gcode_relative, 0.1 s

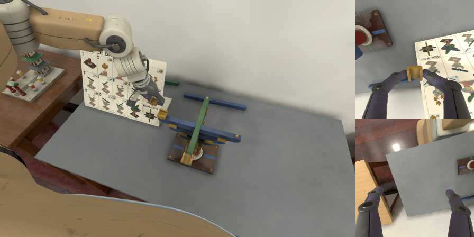R 340 -364 414, 0 0 -100, 21 98 0, 126, tips 0 -74 146, 0 74 147. L 458 286 193, 30 -3 -95, 10 99 0, 25, tips 0 22 145, 0 -20 146. Base. Head 23 54. Camera 84 28 700, 53 23 -82, 39 -92 0

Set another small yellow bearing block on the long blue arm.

T2 G91 G1 X7.5 Y-16.8 Z12.6 A0.5 B0.0 C-5.6 S10.1
